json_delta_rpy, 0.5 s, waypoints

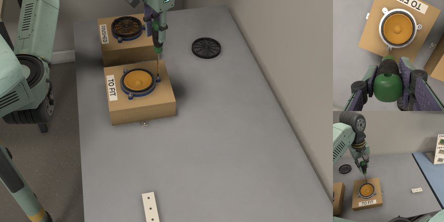R 602 -57 261, 0 0 -100, 7 100 0, 31. Base. Camera 124 -688 873, 40 50 -77, 78 -63 0

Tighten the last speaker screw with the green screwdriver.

{"arm": {"position": {"x": 2.8, "y": 0.3, "z": 0.0}, "rotation": {"roll": -0.2, "pitch": -0.2, "yaw": 66.4}, "grip": 0.15}, "base": {"forward": -0.3, "left": 0.4, "turn_left": 0.0}}
